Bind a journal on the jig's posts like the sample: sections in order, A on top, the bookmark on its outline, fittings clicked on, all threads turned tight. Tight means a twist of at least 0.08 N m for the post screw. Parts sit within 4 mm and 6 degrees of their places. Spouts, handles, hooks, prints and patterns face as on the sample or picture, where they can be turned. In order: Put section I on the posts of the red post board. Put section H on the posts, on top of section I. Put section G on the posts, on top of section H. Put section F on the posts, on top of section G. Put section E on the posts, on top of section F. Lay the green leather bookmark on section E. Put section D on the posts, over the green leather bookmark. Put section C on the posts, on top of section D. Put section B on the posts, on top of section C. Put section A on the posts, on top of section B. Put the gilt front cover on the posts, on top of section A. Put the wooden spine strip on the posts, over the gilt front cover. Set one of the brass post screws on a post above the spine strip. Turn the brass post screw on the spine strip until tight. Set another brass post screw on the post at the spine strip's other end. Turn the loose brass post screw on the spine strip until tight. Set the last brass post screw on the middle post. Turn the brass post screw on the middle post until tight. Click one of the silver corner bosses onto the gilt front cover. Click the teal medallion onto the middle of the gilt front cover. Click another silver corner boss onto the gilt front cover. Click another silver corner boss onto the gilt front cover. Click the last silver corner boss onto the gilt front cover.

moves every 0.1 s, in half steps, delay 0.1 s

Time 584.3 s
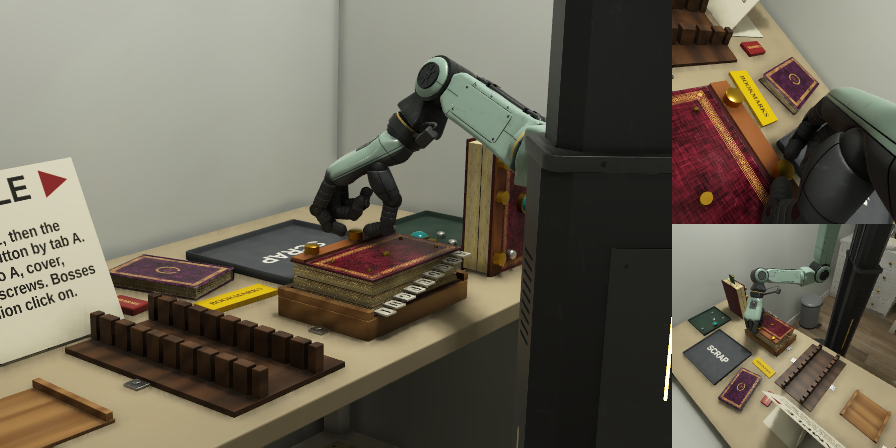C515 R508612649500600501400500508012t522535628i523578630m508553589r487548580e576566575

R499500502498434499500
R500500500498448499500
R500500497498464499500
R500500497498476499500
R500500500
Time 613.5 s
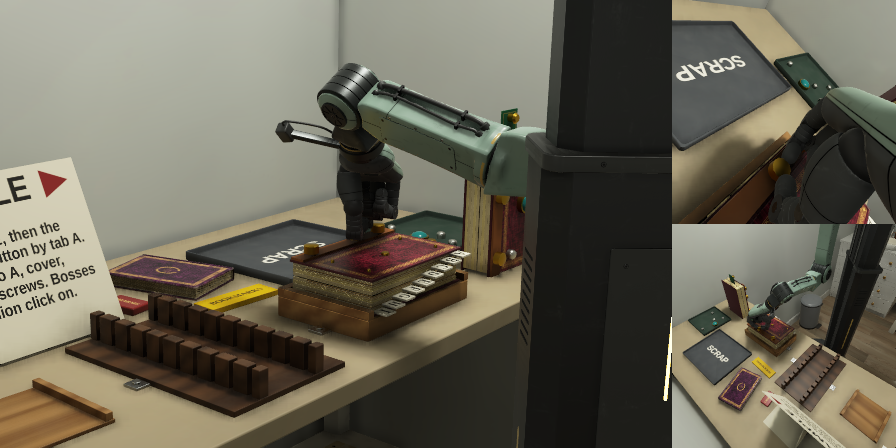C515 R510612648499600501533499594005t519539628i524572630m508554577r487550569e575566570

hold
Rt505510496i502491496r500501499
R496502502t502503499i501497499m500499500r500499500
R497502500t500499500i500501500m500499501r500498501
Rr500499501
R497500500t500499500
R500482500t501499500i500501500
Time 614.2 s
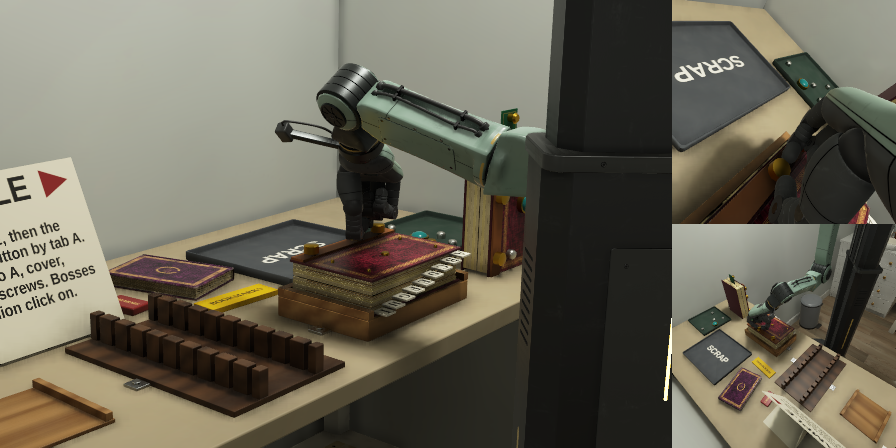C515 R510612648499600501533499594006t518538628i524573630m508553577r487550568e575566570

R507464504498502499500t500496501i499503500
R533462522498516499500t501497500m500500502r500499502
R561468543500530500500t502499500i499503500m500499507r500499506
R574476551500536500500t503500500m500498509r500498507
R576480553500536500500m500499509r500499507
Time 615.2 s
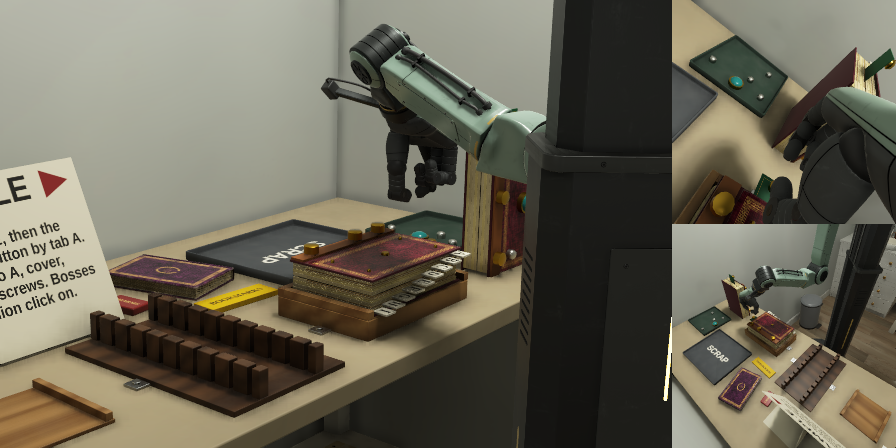C515 R531601663499600500564501577011t522535629i523578630m508552589r487548579e572565575

B501500501
R502500501 B509500509
B522500522
R497504503 B535501529
B543500531
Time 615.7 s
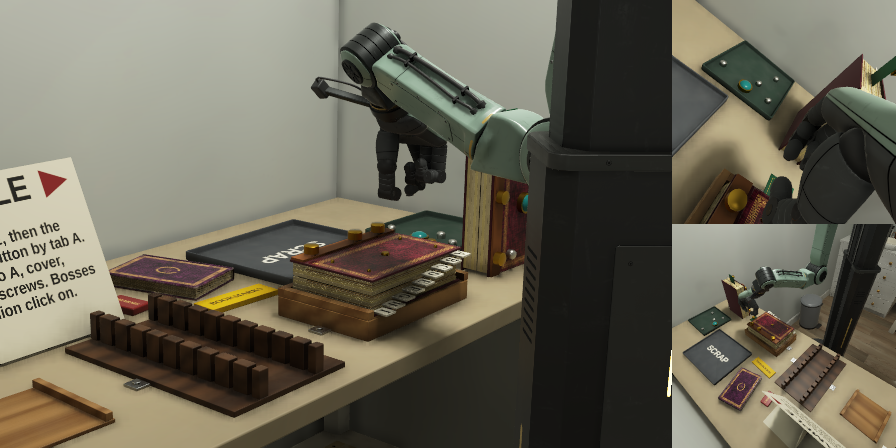C515 R524600665499600500558500581011t522535628i523578630m508553589r487548580e569566583

R499504507500500500500 B543500532
B536500529
B524499519
B510499504
R503496495
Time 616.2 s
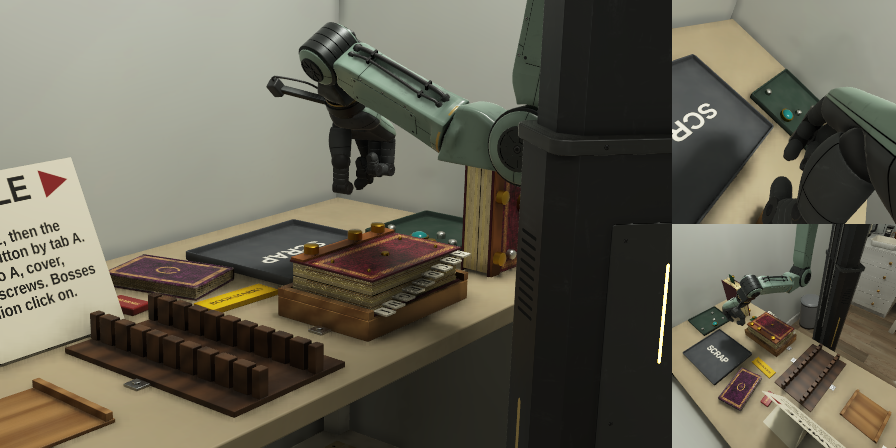C515 R508601677500600500549500587011t522535628i523578630m508553589r487548580e564566598

hold
hold
hold
hold
hold
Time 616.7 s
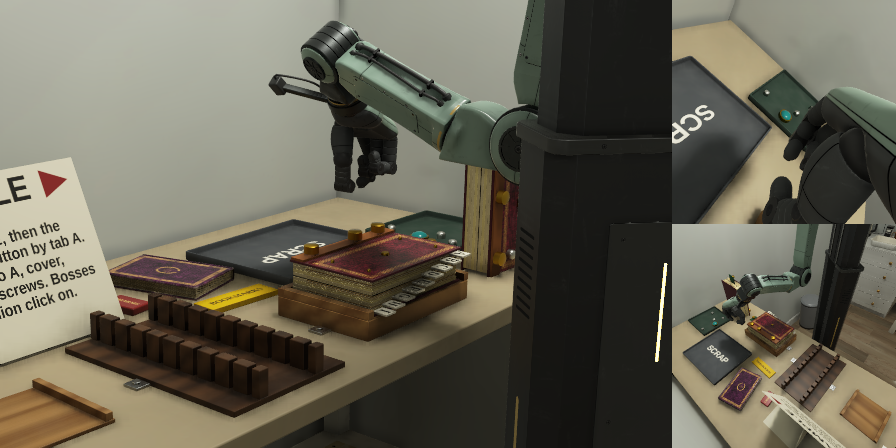C515 R509601677499600500549500587011t522535628i523578630m508553589r487548580e564566598

hold
hold
hold
R513506515498508501500 B500500500
R530512532498518501500
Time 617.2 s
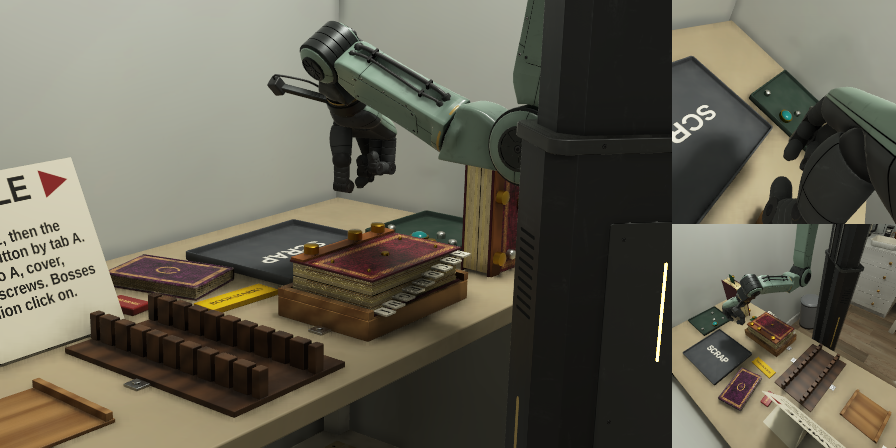C515 R509601677499600500549500587011t522535628i523578630m508553589r487548580e564566598

R548518551497530503500
R561522563496538501500
R566526572499544498500
R567530577502546496500
R566532578503544495500
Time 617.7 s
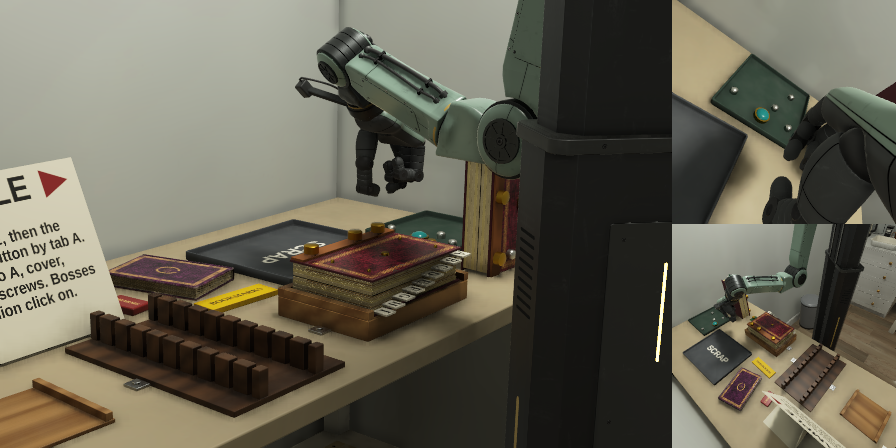C515 R524607693498600498576503565011t522535628i523578630m508553589r487548580e559564608

R563532578505544490500
R563532578507542489500
R566530578506542492500
R573528574505540496500
R578524570502538499500
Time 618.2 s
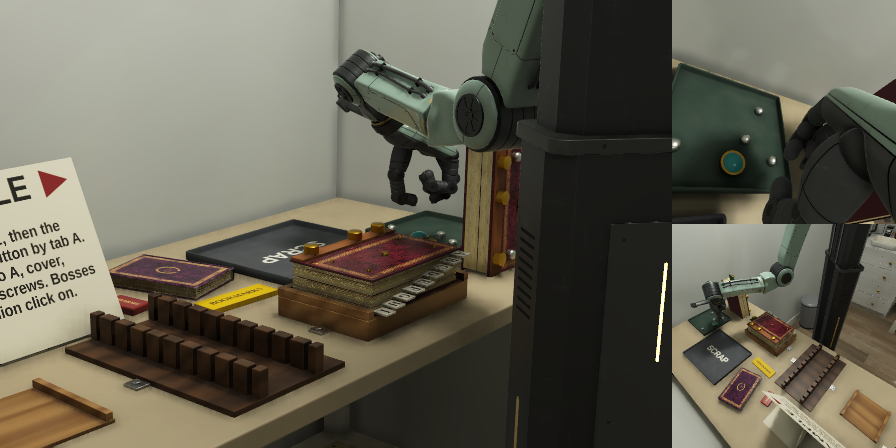C515 R541615713504600501594496533011t522535628i523578630m508553589r487548580e555559623

R580518563501534502500
R578514557502530506500
R560510543501524507500
R540506529500516503500
R519502513500508500500
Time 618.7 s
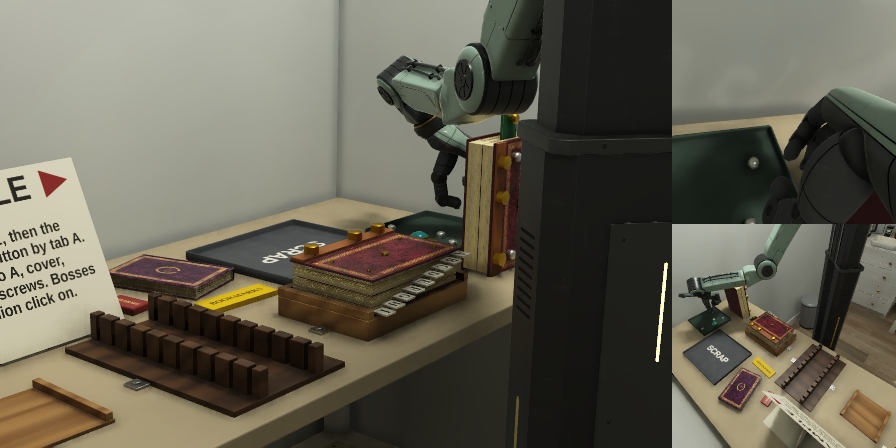C515 R562620730500600500600500502011t522535628i523578630m508553589r487548580e557549645

R505500503
hold
hold
R501518507
R502536514
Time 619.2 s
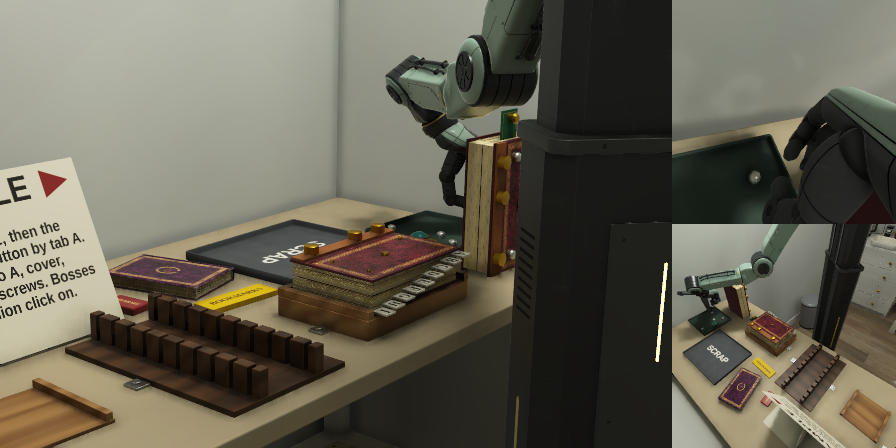C515 R564621731500600500600500500011t522535628i523578630m508553589r487548580e557548646

R502542514
R501540510
R500532506501500502500
R500522500
R500512500
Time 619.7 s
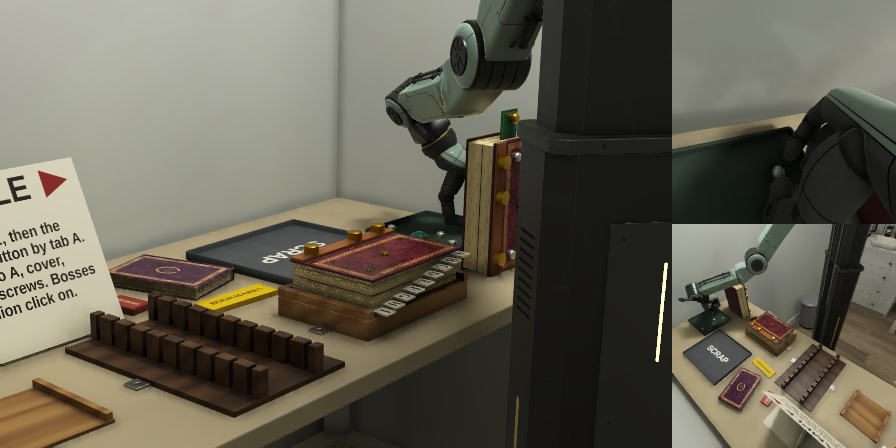C515 R564632734500600500600500500011t522535628i523578630m508553589r487548580e556543652

hold
hold
hold
Rt500502500i500499500
Rt500505500i500496500
hold
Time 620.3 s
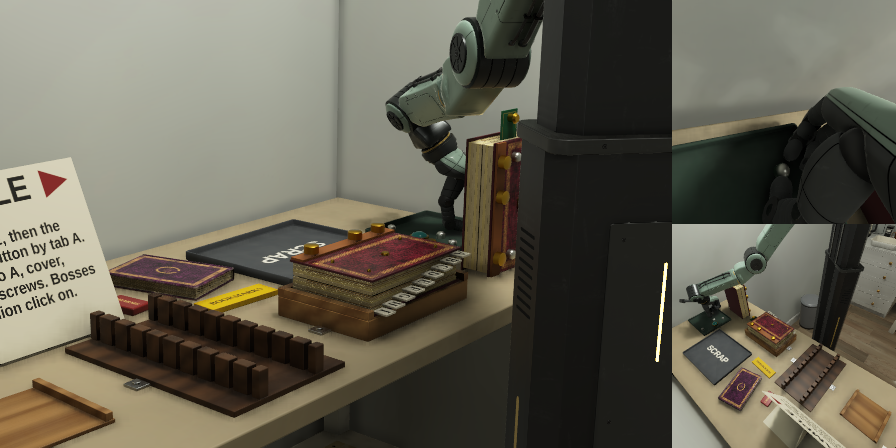C515 R564633734500600500600500500009t522537628i523577630m508553589r487548580e556543653

Ri501495500
Ri501495500
Rt500501500
Rt500501500i500495500
Rt500499500i500499500
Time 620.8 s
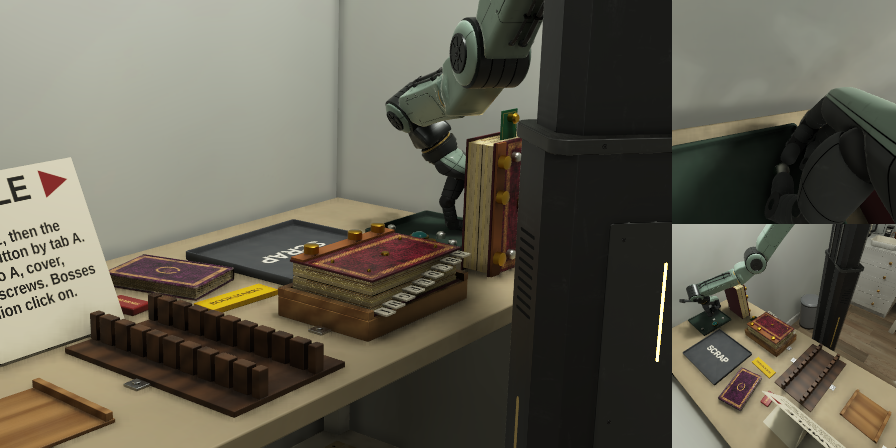C515 R564633734500600500600500500003t522540629i524570631m508553589r487548580e556543653

Rt500501499i500498499m500500498r500500499
Rt500502498m500500496r500500496
Rt501505498i501496498
Rm500500496r500500496
Rm500500496r500501497
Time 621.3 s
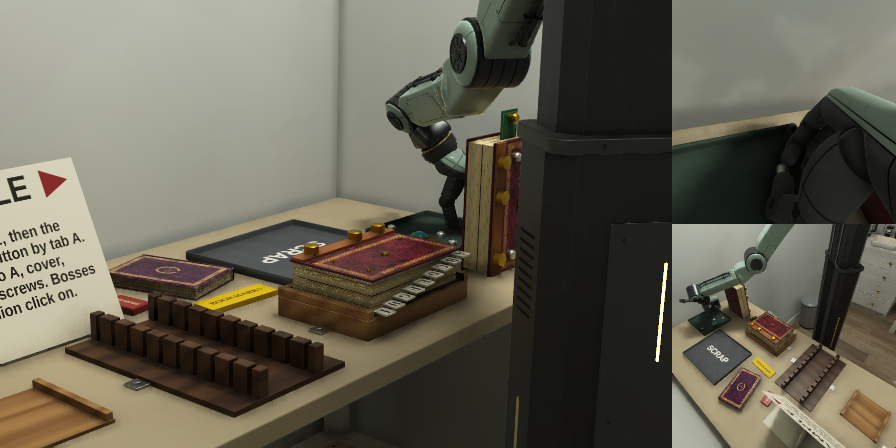C515 R564633733500600500600500500002t522540628i525569630m508553586r487549576e556543653

Ri500497499r500501497
Rt500503499m500500498
hold
hold
hold
R500498500
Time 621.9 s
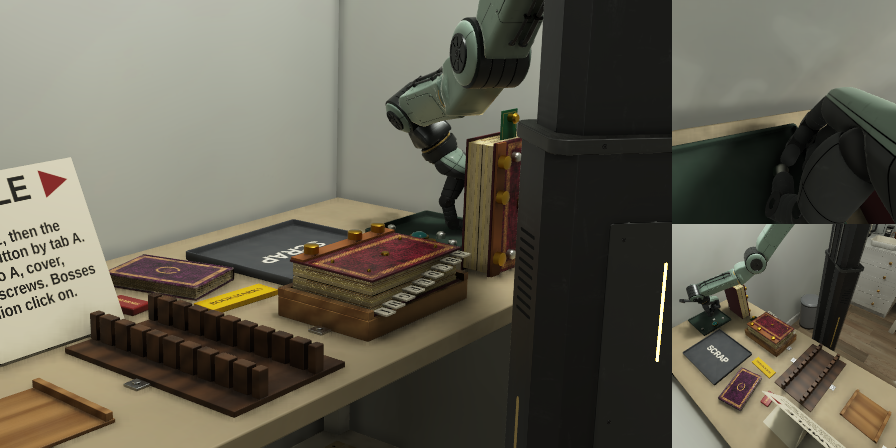C515 R564633734500600500600500500002t522540628i524569630m508553582r487550573e556543653

R500490500
R499480498
R495466497500496500500t501504499i501496499m500500499r500501499
R488456492500490500500
R475460479500478500500
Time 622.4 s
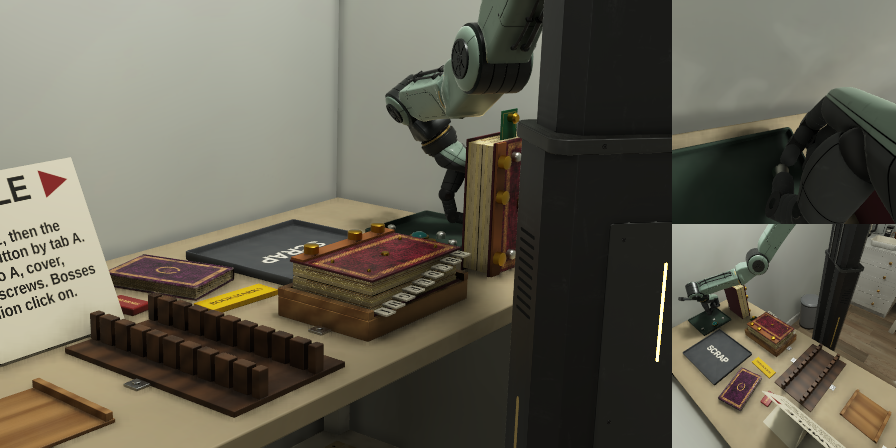C515 R563627733500600500600500502002t522540629i525569631m508553581r487550572e557547647

R463468469502468499500t501506498i501495498m500500498r500500499
R452470459500462497500
R447468456500458497500t501507497i501493497m500501497r500501497
R444468456502456499500
R444468456502456499500
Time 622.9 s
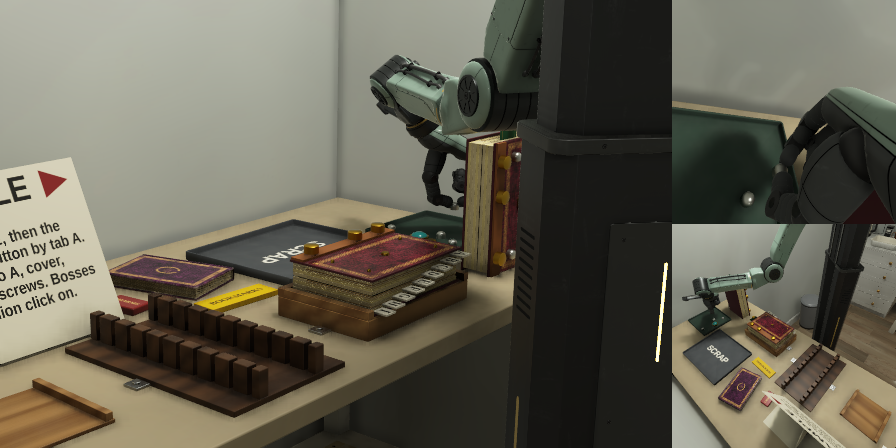C515 R553618725501600501595499530001t522541629i525569631m508553579r487551570e557556631

R444466456502454499500i501493496m500500498r500500498
R444466456502454499500
R447468456499456498500
R449472459499460498500
R459478467500466500500
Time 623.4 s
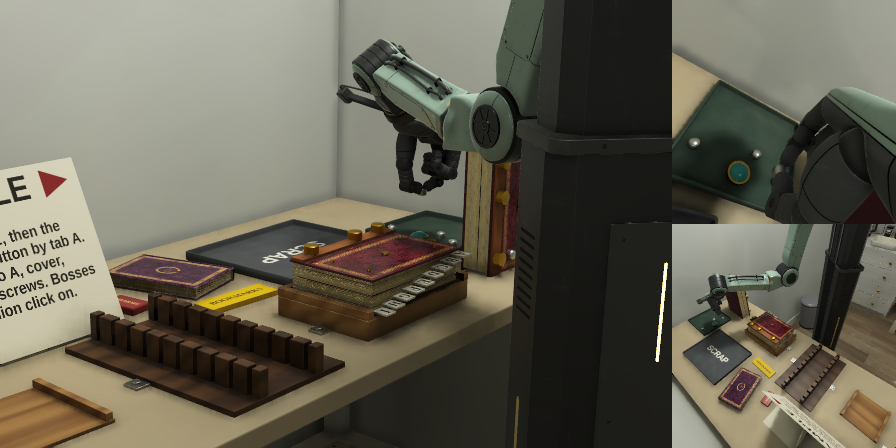C515 R537608711502600503572496570002t523540629i524569631m508554576r487551567e561563611

R469484476500476500500
R482490489500486500500
R493496495
hold
hold
